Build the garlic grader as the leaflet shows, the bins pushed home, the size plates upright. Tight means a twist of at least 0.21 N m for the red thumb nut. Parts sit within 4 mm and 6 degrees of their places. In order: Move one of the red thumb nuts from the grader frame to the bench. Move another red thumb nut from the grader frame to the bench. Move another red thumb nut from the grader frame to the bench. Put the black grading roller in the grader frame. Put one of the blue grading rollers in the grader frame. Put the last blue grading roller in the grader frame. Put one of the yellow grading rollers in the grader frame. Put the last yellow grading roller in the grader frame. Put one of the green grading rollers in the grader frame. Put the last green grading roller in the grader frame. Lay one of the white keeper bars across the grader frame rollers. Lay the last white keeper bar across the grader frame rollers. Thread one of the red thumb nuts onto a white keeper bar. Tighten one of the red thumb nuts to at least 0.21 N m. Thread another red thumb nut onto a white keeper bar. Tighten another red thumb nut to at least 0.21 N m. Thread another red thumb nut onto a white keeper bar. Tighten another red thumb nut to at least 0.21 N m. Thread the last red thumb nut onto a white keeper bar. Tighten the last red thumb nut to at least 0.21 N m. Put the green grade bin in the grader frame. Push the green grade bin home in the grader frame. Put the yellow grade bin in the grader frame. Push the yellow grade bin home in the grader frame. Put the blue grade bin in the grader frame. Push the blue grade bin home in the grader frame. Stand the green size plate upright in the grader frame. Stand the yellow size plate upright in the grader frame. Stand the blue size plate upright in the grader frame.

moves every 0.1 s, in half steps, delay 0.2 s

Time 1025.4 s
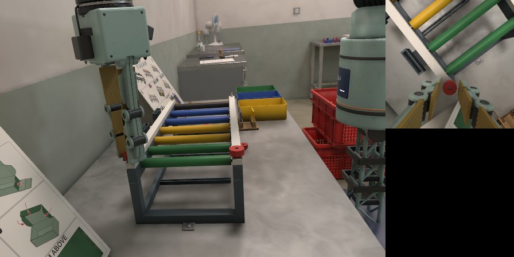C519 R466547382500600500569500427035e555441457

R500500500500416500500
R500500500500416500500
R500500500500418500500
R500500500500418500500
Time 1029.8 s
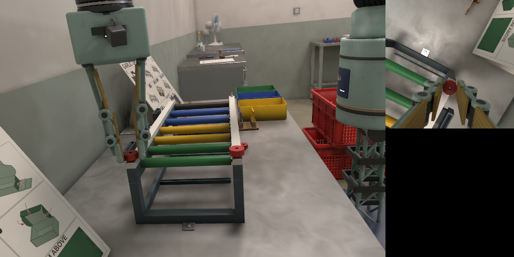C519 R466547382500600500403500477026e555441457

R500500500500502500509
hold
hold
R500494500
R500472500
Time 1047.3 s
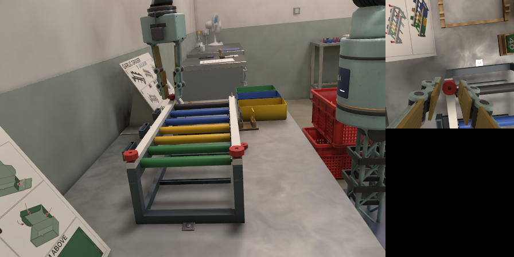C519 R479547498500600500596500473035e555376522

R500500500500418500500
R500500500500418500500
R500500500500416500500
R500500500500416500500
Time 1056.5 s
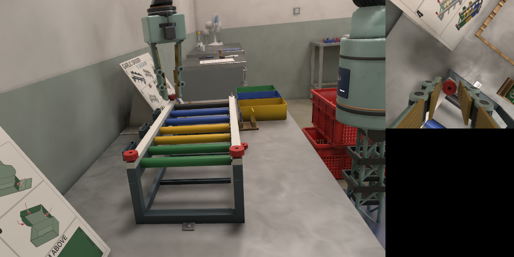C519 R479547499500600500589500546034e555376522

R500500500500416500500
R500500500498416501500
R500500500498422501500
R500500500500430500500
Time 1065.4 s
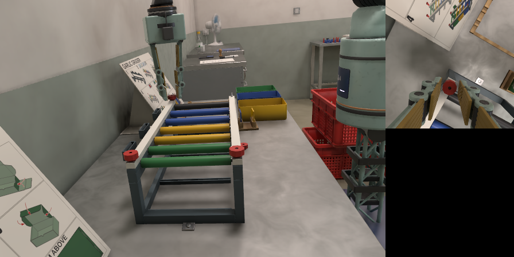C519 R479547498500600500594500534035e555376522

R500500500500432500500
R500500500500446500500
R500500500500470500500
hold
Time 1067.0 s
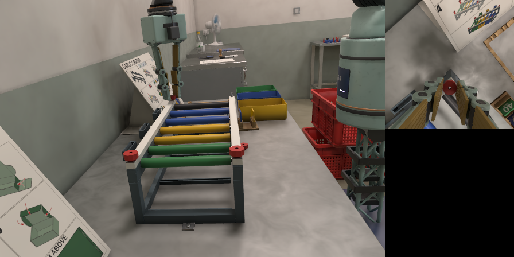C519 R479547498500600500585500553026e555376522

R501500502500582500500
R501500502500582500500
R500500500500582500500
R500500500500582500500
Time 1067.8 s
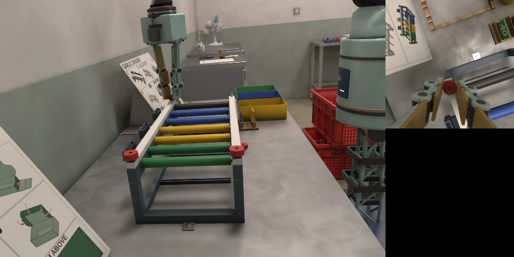C519 R478547498500600500580500439026e555376522

R501500502500582500500
R501500502500582500500
R502500499500580500500
R502500499500582500500
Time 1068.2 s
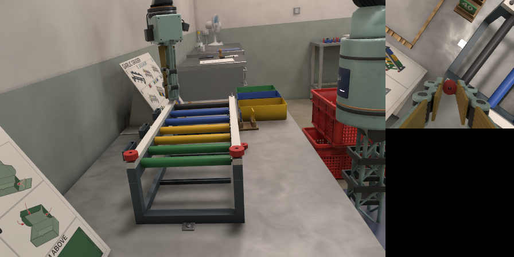C519 R478547498500600500531500405026e555376522

R500500500500582500500
R501500502500580500500
R500500500500582500500
R502500499500582500500
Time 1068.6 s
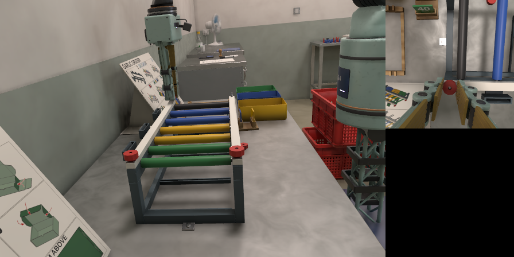C519 R478547498500600500471500404026e555376522

R502500499500582500500
R500500500500580500500
R500500500499582498500
R500500500499582498500
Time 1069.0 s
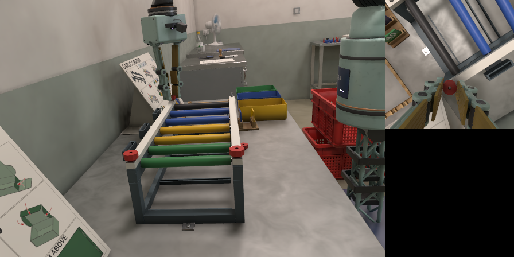C519 R478547498500600500422500438026e556376522

R502500499500582500500
R502500499500580500500
R500500500500580500500
R500500500500582500500
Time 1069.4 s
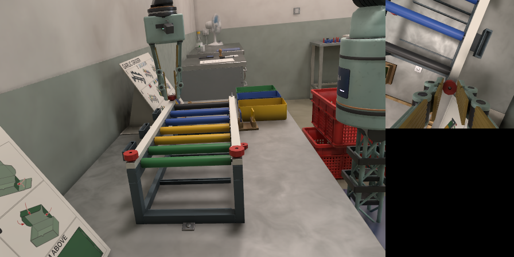C519 R478547498500600500400500494026e555376522

R500500500500582500500
R500500500500582500500
R500500500500578500500
R500500500500568500500
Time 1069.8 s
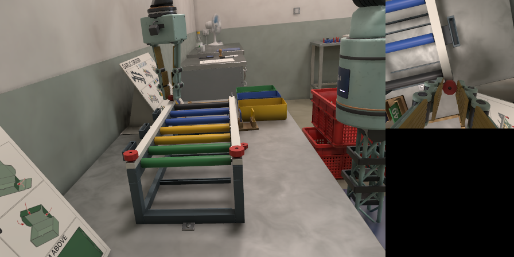C519 R479547498500600500414500552026e555376522

R500500500500552500510
R500500500500528500508
hold
hold
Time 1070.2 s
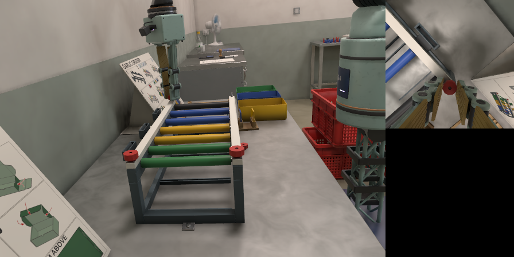C519 R479547498500600500446500584026e555376522

hold
hold
R500500500500488500500
R500500500500458500500
R500500500500430500500
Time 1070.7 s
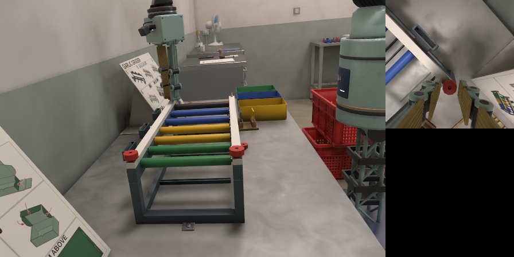C519 R479547499500600500446500584035e555376522

R502500499500418500500
R502500499500416500500
R500500500500416500500
R498500501500416500500
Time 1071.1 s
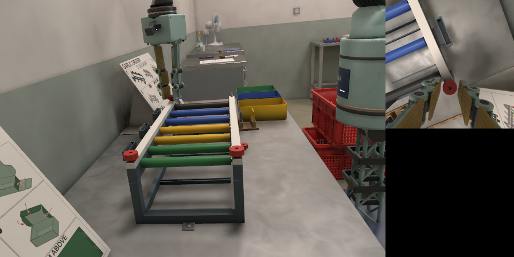C519 R479547498500600500416500554035e555376522

R500500500500418500500
R500500500499418498500
R500500500499416498500
R500500500500416500500
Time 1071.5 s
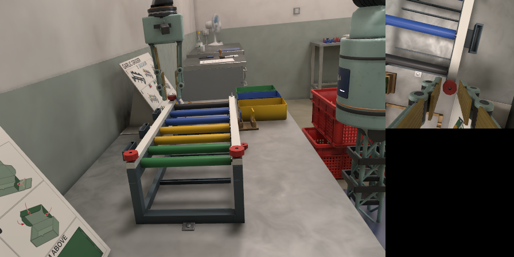C519 R479547498500600500400500495035e555376522

R500500500500418500500
R500498500500418500500
R500500500500416500500
R500500500500416500500
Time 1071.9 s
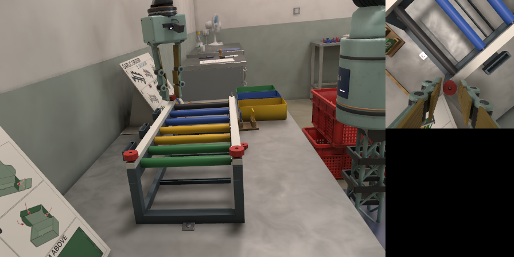C519 R479547498500600500422500438035e555376522

R500500500500416500500
R500500500500418500500
R500500500500418500500
R500500500500416500500
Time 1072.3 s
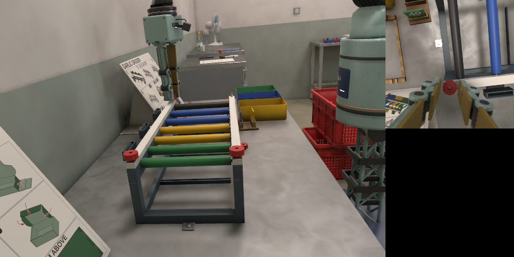C519 R479547498500600500473500404035e555376522

R500500500500416500500
R500500500500418500500
R500500500500418500500
R500500500500416500500
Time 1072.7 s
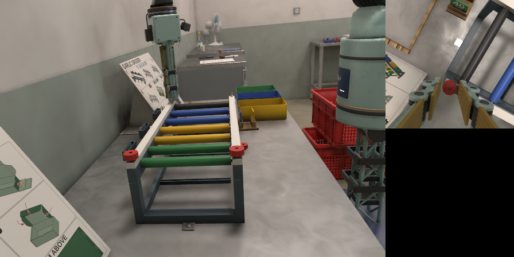C519 R479547498500600500534500406035e555376522

R500500500500416500500
R500500500500418500500
R500500500500418500500
R500500500500416500500
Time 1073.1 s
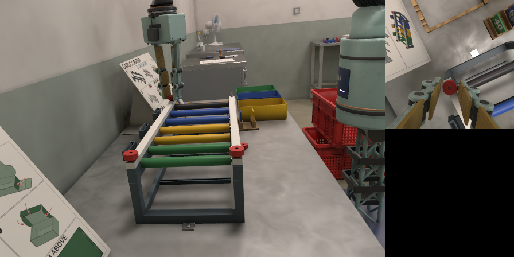C519 R479547498500600500582500443035e555376522

R500500500500416500500
R500500500500418500500
R500500500500418500500
R500500500500418500500
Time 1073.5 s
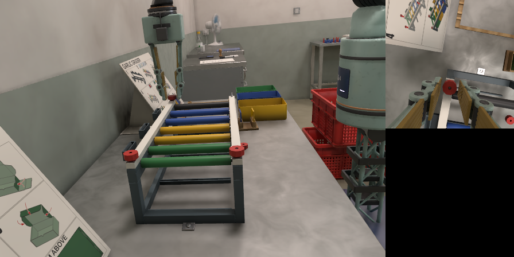C519 R479547498500600500600500501035e555376522

R500500500500418500500
R500500500500424500500
R500500500500452500500
R500500500500482500500
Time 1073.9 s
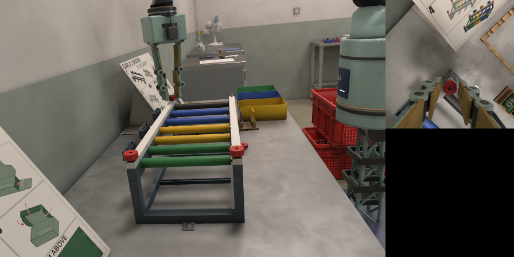C519 R479547498500600500581500558035e555376522

hold
hold
R500500500500502500479
hold
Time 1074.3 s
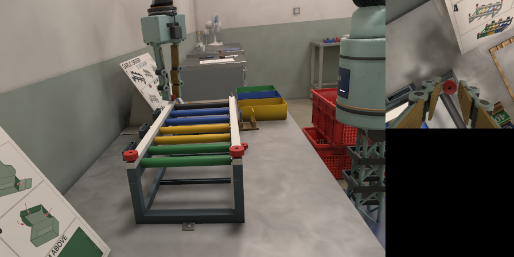C519 R479547498500600500567500575035e555376522

hold
hold
R500500500500506500500
R500500500500534500500
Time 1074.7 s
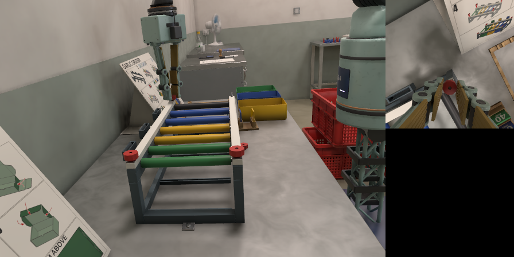C519 R479547498500600500567500574026e555376522

R500500500500564500500
R500500500500580500500
R500500500500584500500
R500500500500584500500
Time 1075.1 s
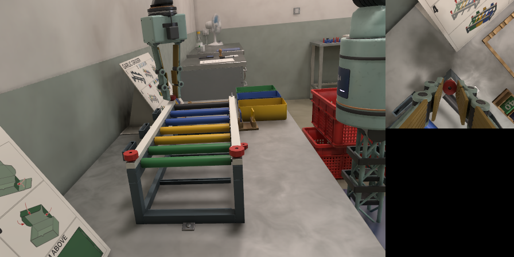C519 R479547498500600500587500549026e555376522

R500500500500584500500
R500500500500582500500
R500500500500582500500
R500500500500584500500
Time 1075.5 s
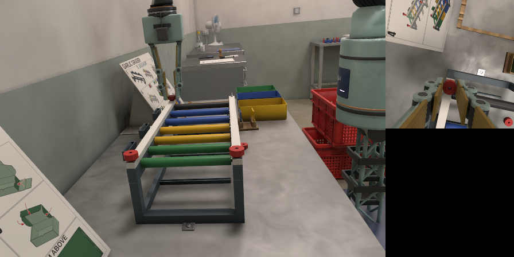C519 R478547498500600500599500489026e555376522

R501500502500584500500
R501500502500584500500
R500500500500584500500
R502500499500584500500
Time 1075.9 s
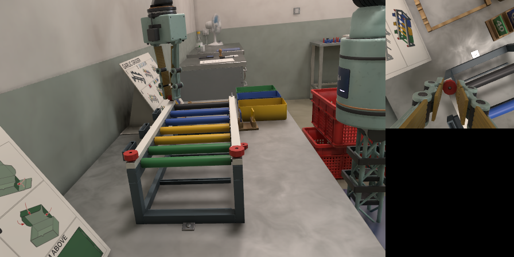C519 R478547498500600500575500434026e555376522

R502500499500582500500
R500500500500582500500
R501500502500584500500
R500500500500584500500
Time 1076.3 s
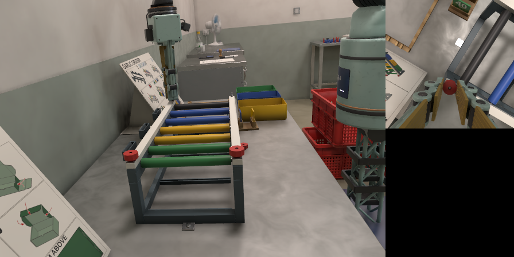C519 R478547498500600500522500403026e555376522

R502500499500582500500
R502500499500582500500
R500500500500584500500
R500500500499584498500
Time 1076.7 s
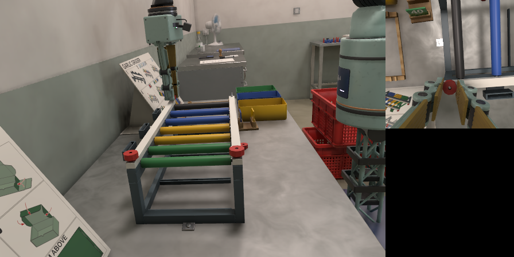C519 R478547498499600500462500408026e556376522

R500500500499584498500
R500500500500586500500
R502500499500586500500
R500500500500584500500
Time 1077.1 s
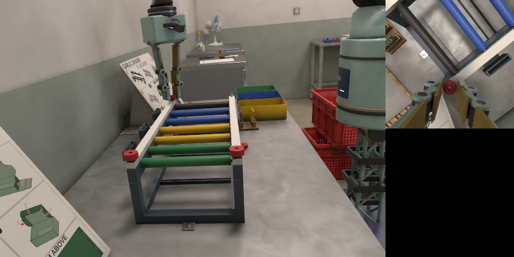C519 R478547498500600500415500447027e555376522

R501500502500580500500
R501500502500558500500
hold
hold
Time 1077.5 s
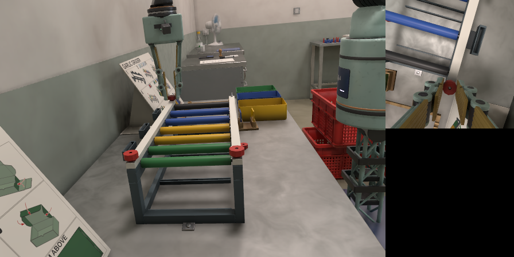C519 R478547498500600500400500503025e555376522

hold
R500500500500536500500
R500500500500570500500
R500500500500570500500
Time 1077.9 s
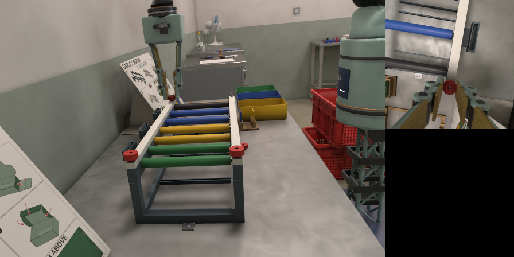C519 R478547499500600500401500510025e555376522

R500500500500538500500
hold
hold
R500500500500502500510
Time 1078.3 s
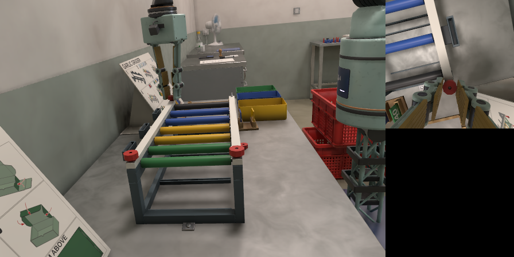C519 R479547499500600500411500547027e555376522

R500500500500502500509
hold
hold
R500498500
R500488500
